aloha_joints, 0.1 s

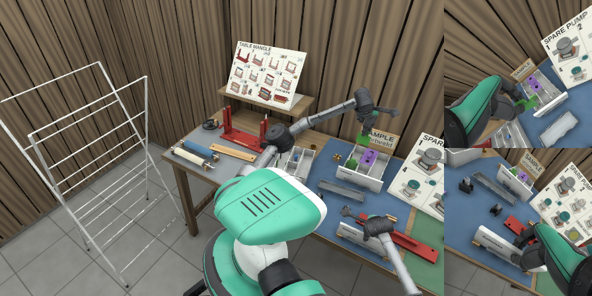R joints 103 41 -82 117 -111 69 -136, 498 -12 69, 0 0 -100, 82 57 0, 10, tips 15 33 125, 24 58 126, 6 57 126, -10 40 66, -21 39 60. L joints 126 33 -74 63 62 -103 50, 646 268 323, 1 1 -100, -87 -49 -1, 3, tips 15 -36 125, 23 -53 126, 7 -55 125, -10 -43 55, -22 -42 51. Torso joints 171. Base. Camera -146 -425 1022, 20 75 -63, 95 -31 -7
[2.206, 0.578, -1.298, 1.099, 1.084, -1.801, 0.867, 0.03, 0.015, -0.036, 0.125, 0.023, -0.053, 0.126, 0.007, -0.055, 0.125, -0.010, -0.043, 0.055, -0.022, -0.042, 0.051, 1.792, 0.721, -1.434, 2.037, -1.942, 1.210, -2.370, 0.10, 0.015, 0.033, 0.125, 0.024, 0.058, 0.126, 0.006, 0.057, 0.126, -0.010, 0.040, 0.066, -0.021, 0.039, 0.060, 0.171, 0.000, 0.000, 0.000]

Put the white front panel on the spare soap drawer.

[2.206, 0.578, -1.298, 1.098, 1.083, -1.801, 0.866, 0.00, 0.018, -0.049, 0.121, 0.021, -0.044, 0.122, 0.005, -0.050, 0.123, -0.010, -0.043, 0.055, -0.021, -0.041, 0.051, 1.792, 0.721, -1.435, 2.037, -1.943, 1.210, -2.370, 0.07, 0.015, 0.035, 0.125, 0.024, 0.057, 0.126, 0.006, 0.055, 0.125, -0.010, 0.041, 0.066, -0.021, 0.038, 0.060, 0.171, 0.000, 0.000, 0.000]
